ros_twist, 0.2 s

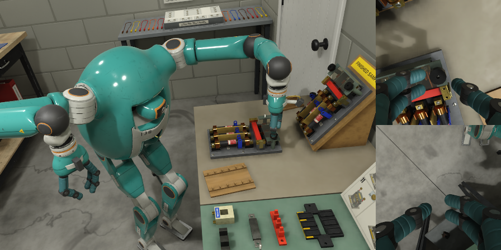R 330 -405 173, 0 0 -100, -5 100 0, 17, tips 0 -17 145, 12 16 146, -12 16 147. L 567 194 102, -1 2 -100, 39 -92 -2, 34, tips 0 26 145, 12 -25 146, -12 -25 147. Base. Camera 966 -593 772, -59 56 -59, 74 67 -11

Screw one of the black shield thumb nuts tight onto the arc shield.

right_twist: {linear: {x: 0.000, y: 0.000, z: 0.000}, angular: {x: 0.00, y: 0.00, z: 0.00}}
right_gripper: {position: 0.016}
right_thumb: {thumb_x: 0.000, thumb_y: 0.000, thumb_z: 0.000}
right_index: {index_x: 0.000, index_y: 0.000, index_z: 0.000}
right_middle: {middle_x: 0.000, middle_y: 0.000, middle_z: 0.000}
left_twist: {linear: {x: -0.006, y: 0.001, z: -0.050}, angular: {x: -0.06, y: -0.02, z: -0.08}}
left_gripper: {position: 0.034}
left_thumb: {thumb_x: 0.000, thumb_y: 0.000, thumb_z: 0.000}
left_index: {index_x: 0.000, index_y: 0.000, index_z: 0.000}
left_middle: {middle_x: 0.000, middle_y: 0.000, middle_z: 0.000}
cmd_vel: {linear: {x: 0.000, y: 0.000}, angular: {z: 0.00}}
